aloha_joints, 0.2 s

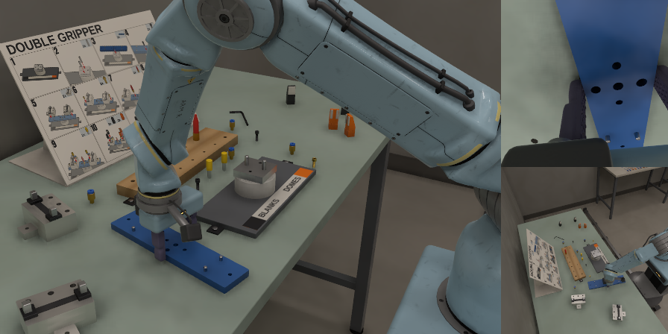R joints -29 53 -32 106 36 41 -32, 562 57 15, 0 0 -100, -20 -98 0, 58. Torso joints 576. Base. Camera 94 651 549, 41 -79 -45, -88 -47 2
[-0.500, 0.923, -0.556, 1.847, 0.634, 0.714, -0.559, 0.80, 0.576, 0.000, 0.000, 0.000]

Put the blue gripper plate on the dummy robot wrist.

[-0.500, 0.923, -0.556, 1.847, 0.634, 0.714, -0.559, 0.67, 0.576, 0.000, 0.000, 0.000]
